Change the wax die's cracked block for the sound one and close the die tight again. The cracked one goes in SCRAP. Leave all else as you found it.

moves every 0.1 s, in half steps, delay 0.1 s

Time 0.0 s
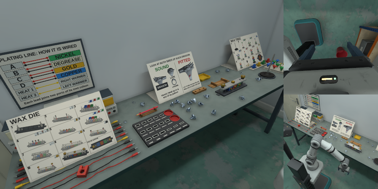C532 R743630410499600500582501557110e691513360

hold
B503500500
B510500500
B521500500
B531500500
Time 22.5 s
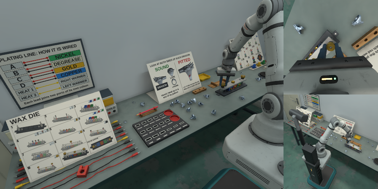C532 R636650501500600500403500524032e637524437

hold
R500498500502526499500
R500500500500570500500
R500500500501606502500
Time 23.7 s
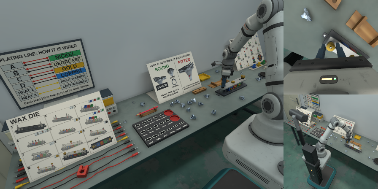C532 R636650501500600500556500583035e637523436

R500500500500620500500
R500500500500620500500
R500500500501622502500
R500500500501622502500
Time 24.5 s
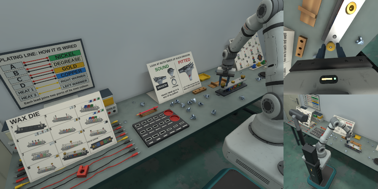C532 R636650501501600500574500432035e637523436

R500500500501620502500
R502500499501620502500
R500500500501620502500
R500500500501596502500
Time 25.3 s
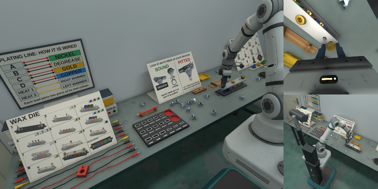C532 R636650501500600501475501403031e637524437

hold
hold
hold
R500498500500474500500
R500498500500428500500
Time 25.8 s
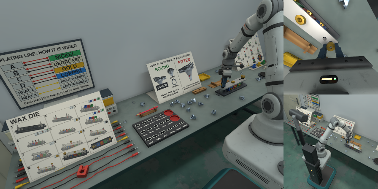C532 R636650501500600500477500403027e637524437

R500498500499394498500
R500498500499382498500
R500498500499380498500
R500498500499378498500
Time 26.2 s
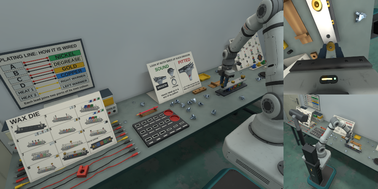C532 R636650501500600500548500412027e637524437

R500498500499378498500
R500496500499380498500
R500496500501380497500
R500496500501378497500
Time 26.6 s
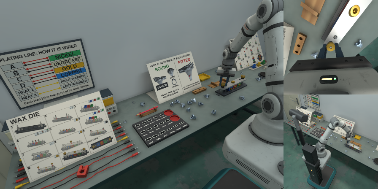C532 R636650501500600500598500478027e637523437

R500496500501378497500
R500496500499380498500
R500496500501380497500
R500496500501378497500
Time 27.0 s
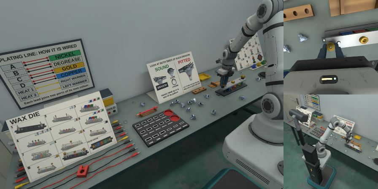C532 R636650501499600500580501560027e638523437

R500496500501378497500
R500496500501380497500
R500496500501380497500
R500494500502378499500
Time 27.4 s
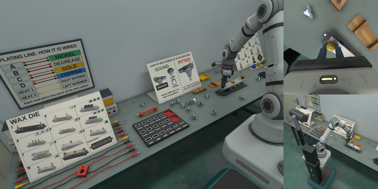C532 R636650501500600500508500600027e637524437

R500494500502378499500
R500496500502380499500
R499500498499380498500
R500500500499380498500
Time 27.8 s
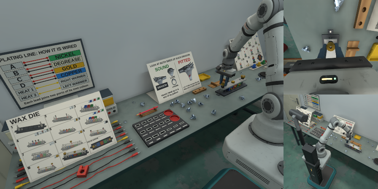C532 R636649501500600501429499571027e637523436

R500498500500404500500
R502498499500450500500
hold
hold
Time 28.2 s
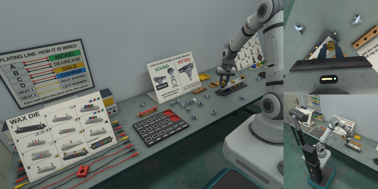C532 R636649501500600500403500524027e637523436

hold
R500482500
R499466498500506500500
R494464489500536500500
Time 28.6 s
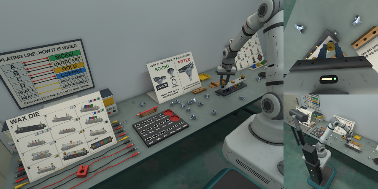C532 R636646501500600500403500526027e637522434

R492478480500568500500
R488496473500592500500
R489510470501604502500
R489520470501610502500
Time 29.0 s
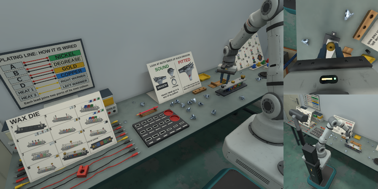C532 R634644496500600501434500575027e637519430

R488526468498610501500
R486528469498608501500
R486530469500610500500
R488532468501610502500
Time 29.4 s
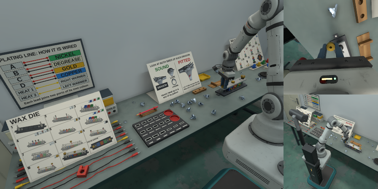C532 R632650489500600500506500600027e635520430

R488534468501610502500
R489540470498610501500
R487546471498606501500
R490550476501586502500
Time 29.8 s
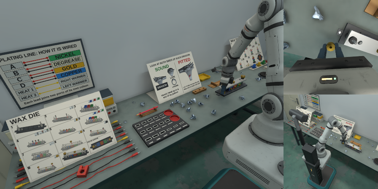C532 R629658483500600500574500567027e634521433

R492550481501562502500
R495540491500534500500
R498530496
R500514500
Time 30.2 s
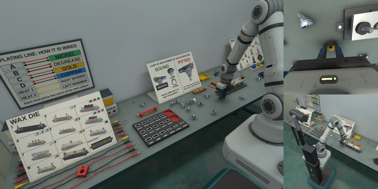C532 R628667481500600500590500543027e633525439

hold
R502502499500500500500
hold
R500500500
hold
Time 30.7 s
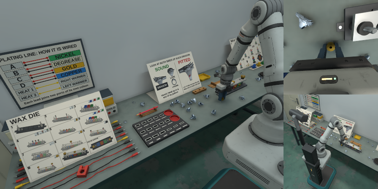C532 R628667481500600500590500543027e633525439

hold
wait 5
R500500500500500500510
R500500500500500500508
hold
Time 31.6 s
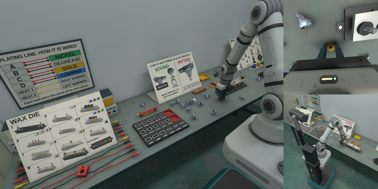C532 R628667481500600500590500543034e633525439

hold
hold
R500488500
R502470499
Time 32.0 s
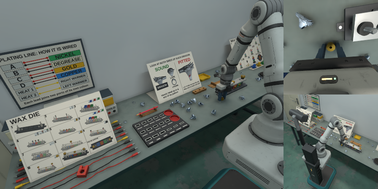C532 R628667481500600500590500543035e633525438

R510444506500514500500
R522424516500538500507
R538422530500566500500
R553434540500592500500
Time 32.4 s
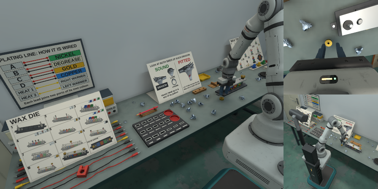C532 R632653484500600500598500520042e636519429

R561452547500606500500
R562464549500612500500
R562474549500612500500
R562478549501612502500
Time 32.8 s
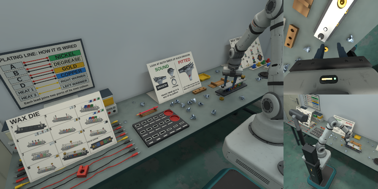C532 R645645494500600500584500446042e641519429

R565482550501612502500
R564486548500612500500
R564488548500612500500
R562488549500612500500
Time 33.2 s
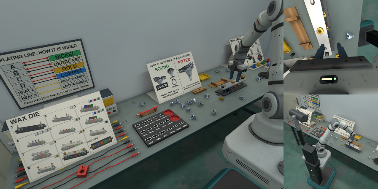C532 R657642504500600500520500402042e647522434

R563488551502612499500
R562490549502612499500
R562490549500612500500
R564490548500612500500
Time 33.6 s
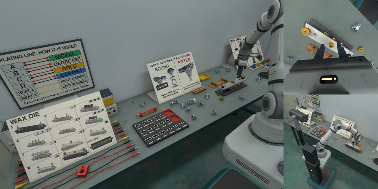C532 R670639515500600500443500417042e652527440

R565496550500612500500
R562502549502612499500
R557516544502602499500
R546536537500586500500
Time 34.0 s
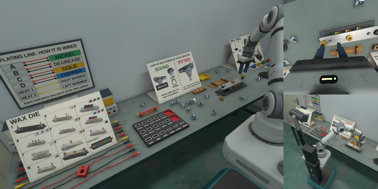C532 R683640525500600500402500481042e659534448

R531538524500556500500
R514526513502526499500
R504508503
hold
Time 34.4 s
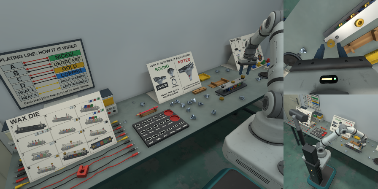C532 R687646528500600500400500507042e661539452

hold
hold
R498518501
R498534501
R498532501
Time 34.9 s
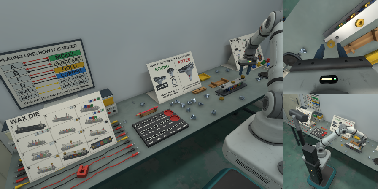C532 R686648528500600500400500506042e662540453

R500514500
hold
hold
R500500500500500500476
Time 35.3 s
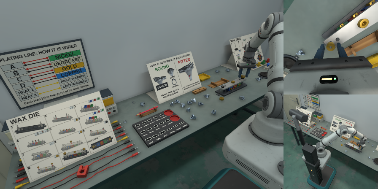C532 R686651528500600500400500506042e662541454

hold
hold
hold
hold
hold
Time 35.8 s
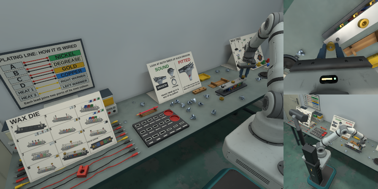C532 R686651528500600500400500506028e662541454

hold
hold
R500498500500454500500
R500498500500408500500
R500498500499386498500
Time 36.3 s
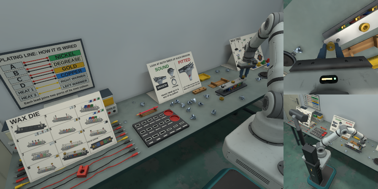C532 R686651528500600500403500476027e662541454

R500498500499386498500
R500498500499384498500
R500498500499384498500
R500498500499384498500
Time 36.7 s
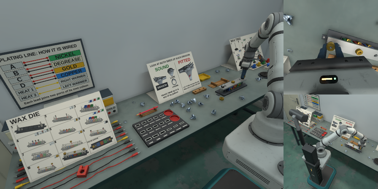C532 R686651528500600500451500413027e662541454

R500498500499384498500
R500498500499384498500
R500498500500384500500
R500498500500384500500
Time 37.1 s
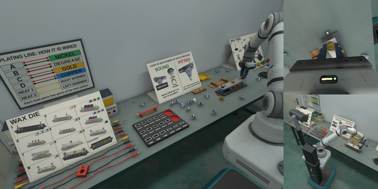C532 R686651528500600500531500405027e662541454

R500498500500384500500
R500498500500384500500
R500498500499384498500
R500498500501384497500
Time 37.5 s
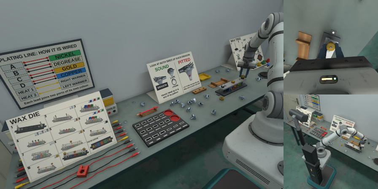C532 R686651528500600500591500458027e662541454

R500498500501384497500
R500498500499384498500
R500498500499384498500
R500498500499384498500
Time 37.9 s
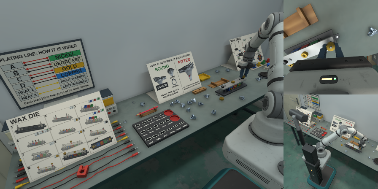C532 R686651528500600500593500538027e662541454

R500498500499384498500
R500498500499384498500
R500498500501384497500
R500498500501382497500
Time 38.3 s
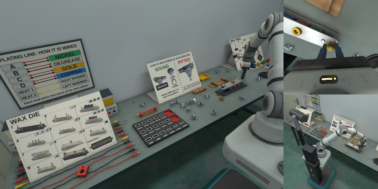C532 R686651528500600500535500594027e662541454

R500498500501384497500
R500498500500384500500
R500498500500384500500
R500498500500384500500
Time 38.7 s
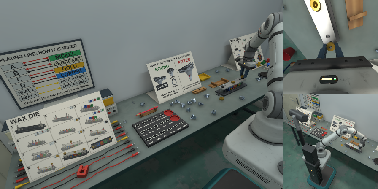C532 R686651528500600500455500589027e662541454

R500498500500392500510
R500498500500430500508
R500498500500472500500
hold
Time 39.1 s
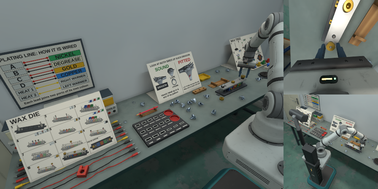C532 R686651528500600500417500555036e662541454

R500500500500508500500
R500500500500548500500
R500500500500590500500
R499500498500614500500
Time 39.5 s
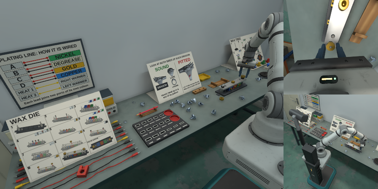C532 R686651528500600500438500578035e662541454

R499500498500620500500
R500500500500622500500
R500500500500622500500
R500500500500620500500
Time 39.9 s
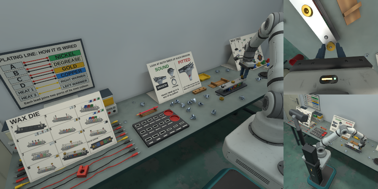C532 R686651528500600500519500598035e662541454

R500500500500620500500
R500500500501622502500
R500500500501622502500
R500498500500620500500
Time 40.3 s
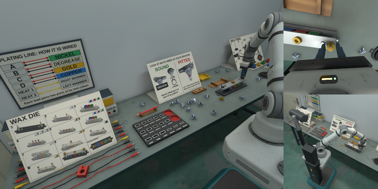C532 R686651528500600500587500550035e662541454

R500498500500620500500
R500500500500620500500
R500500500501622502500
R500500500501622502500
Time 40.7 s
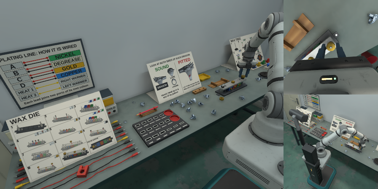C532 R686651528500600500595500468035e662541454

R500500500500620500500
R500500500500620500500
R500500500500620500500
R500500500501620502500
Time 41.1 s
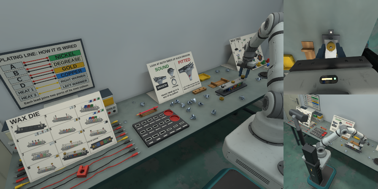C532 R686651528500600500538500407035e662541454

R500498500501620502500
R500498500500622500500
R500500500500614500500
R500500500500574500500
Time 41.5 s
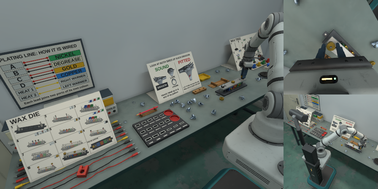C532 R686651528500600500456500410035e662541454

R501500497500530500483
hold
R500500500
hold
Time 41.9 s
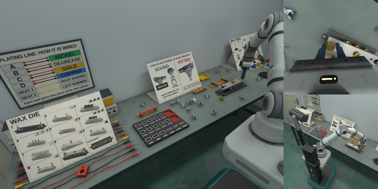C532 R686651528500600500444500417029e662541454

hold
hold
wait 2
R500500500500452500500
R500500500500404500500
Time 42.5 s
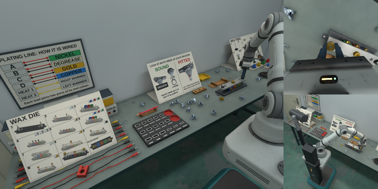C532 R686651528500600500454500411027e662541454

R500500500500380500500
R500500500500380500500
R500500500500380500500
R500500500500380500500
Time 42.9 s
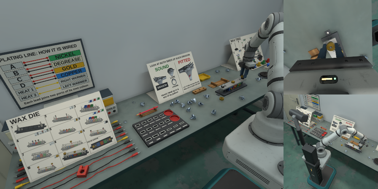C532 R686651528500600500536500407027e662541454

R500500500500378500500
R500500500500378500500
R500500500499380498500
R500500500499380498500
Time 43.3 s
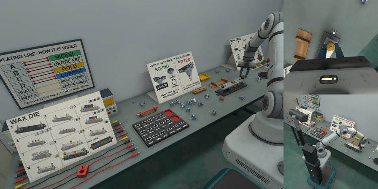C532 R686651528500600500594500466027e662541454

R500500500499378498500
R500500500501378497500
R500500500501380497500
R500500500501380497500
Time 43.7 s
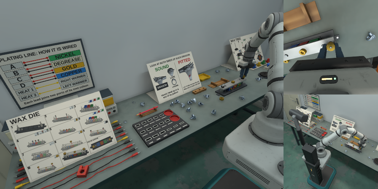C532 R686651528499600500587500549027e662541454

R500500500499378498500
R500500500501378497500
R500500500501380497500
R500500500501380497500
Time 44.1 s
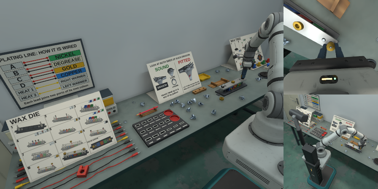C532 R686650528500600500520500598027e662541454

R500500500502378499500
R500500500500378500500
R500500500500380500500
R500500500500388500510
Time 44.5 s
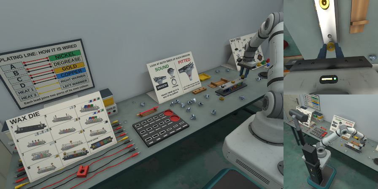C532 R686650528500600500439500579027e662541454

R500500500500426500508
hold
hold
R500498500502508499500
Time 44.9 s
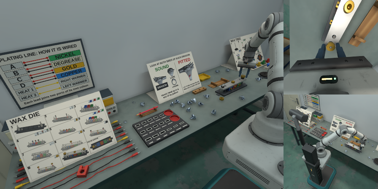C532 R686651528500600500417500555035e662541454

R500498500502548499500
R500498500500592500500
R500500500500616500500
R500500500500620500500
